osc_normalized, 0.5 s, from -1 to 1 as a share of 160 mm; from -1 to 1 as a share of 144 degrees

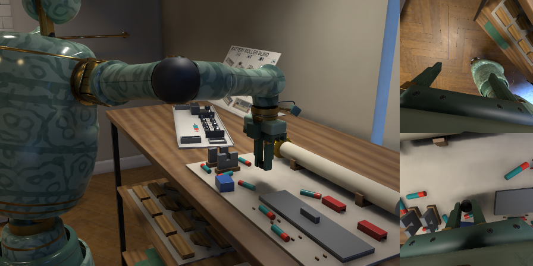R 310 -590 60, 0 -1 -100, -38 -93 1, 24. L 361 381 128, 0 0 -100, 0 -100 0, 110. Base. Camera -563 -1022 442, 77 56 -30, 58 -81 -1

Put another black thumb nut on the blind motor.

[0.698, 0.589, 0.004, -0.001, 0.001, 0.378, 0.76, 0.000, 0.000, 0.000, 0.000, 0.000, 0.000, -1.00, 0.000, 0.000, 0.000]
